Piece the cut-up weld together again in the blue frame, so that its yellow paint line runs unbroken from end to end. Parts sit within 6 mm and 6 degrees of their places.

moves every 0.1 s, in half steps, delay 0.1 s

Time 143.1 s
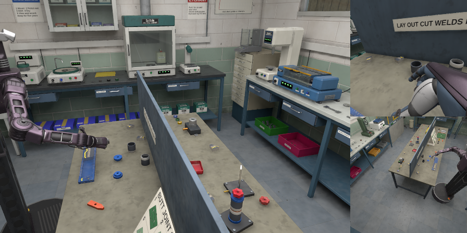C523 R393677565473570566593500537046t513499605i512579606m505537562r491534556l482532550e333620500

B515484569
B516483574
B517482577
B518481578
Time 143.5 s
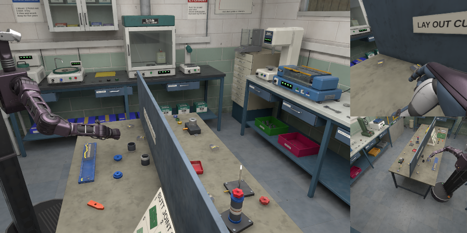C523 R403677594460570559583500556046t513499605i512579606m505537562r491534556l482532550e358620519

B517482577
B517482576
B515483571
B514485566
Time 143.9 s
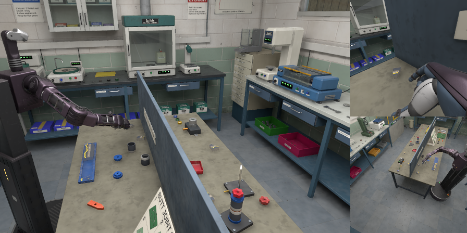C523 R407677627448570548568500574046t513499605i512579606m505537562r491534556l482532550e380620543

B513487558
B511488549
B508490538
B505494527
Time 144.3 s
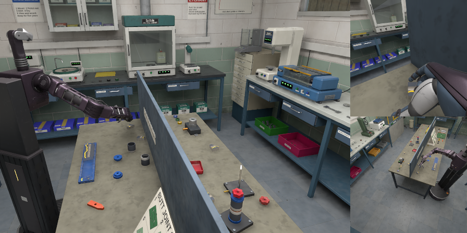C523 R404677651440571539555500584046t513499605i512579606m505537562r491534556l482532550e391620562

B503497515
hold
hold
hold
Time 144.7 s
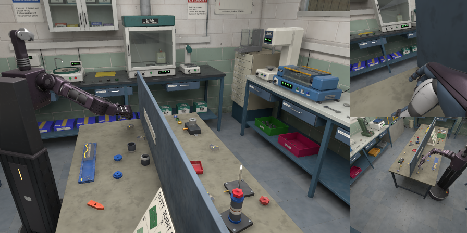C523 R403677656439571536551500586046t513499605i512579606m505537562r491534556l482532550e392620565

hold
hold
hold
hold
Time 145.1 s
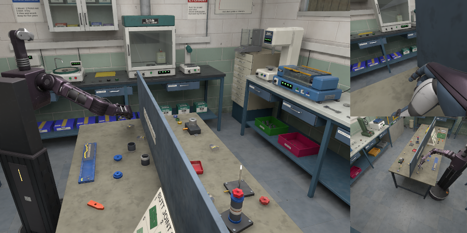C523 R403677656439570536552500586046t513499605i512579606m505537562r491534556l482532550e392620565

R510494507
R524496515500498500500
R537514523500496500500
R541538526500496500500
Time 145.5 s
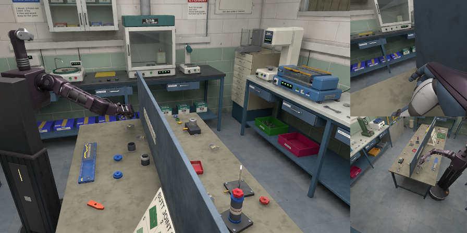C523 R408678658438570536550500586046t513499605i512579606m505537562r491534556l482532550e392623569

R531556521
R518560513
R505552506
R500538503
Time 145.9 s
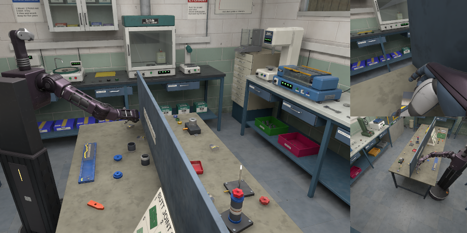C523 R412689662438570535549500587046t513499605i512579606m505537562r491534556l482532550e389634579

R500520500
hold
hold
R497498500500498500500
hold
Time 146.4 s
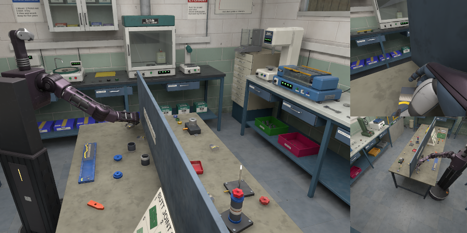C523 R413691662438570535549500587046t513499605i512579606m505537562r491534556l482532550e388636581

hold
hold
R497508500498502499500
R499518502
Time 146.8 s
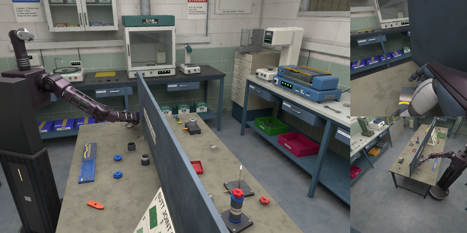C523 R413692662438570535549500587046t513499605i512579606m505537562r491534556l482532550e388636582

R499524504
R498524506501500498500t500503500i500497500
R496520505t500504500i500496500
R498514503t500503500i500498500
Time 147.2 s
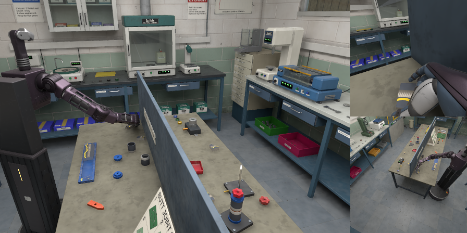C523 R413697663438571535549500587043t513501605i513577606m505537562r491534556l482532550e386639585

Rt500505500i500495500m500500499r500500499
Rt500499500i500501500m500499500r501500500
R497500500t500507500i501493500m500500499r500500499l500501499
Rt500502500i500497500m500500501r500499500l500501500
